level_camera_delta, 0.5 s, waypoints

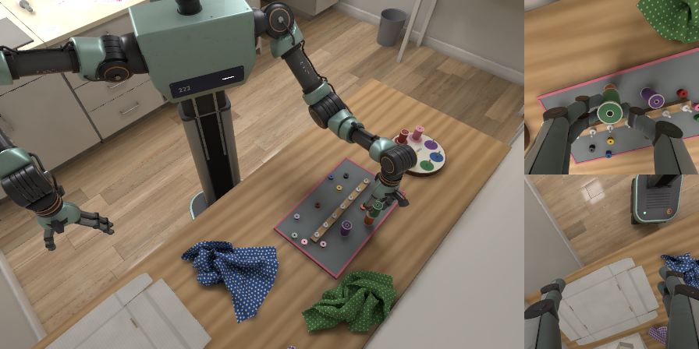R -506 785 404, 0 100 0, 93 0 36, 126, tips 0 -75 146, 12 74 147, -12 74 147. L 339 928 568, 0 100 0, -89 0 -45, 22, tips 0 20 145, 12 -19 146, -12 -20 147. Base. Camera 1056, -3 80 61, 100 3 0

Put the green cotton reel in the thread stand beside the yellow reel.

R500500500 L652494631500500500485t500487496i500510497m500511497 B500501500
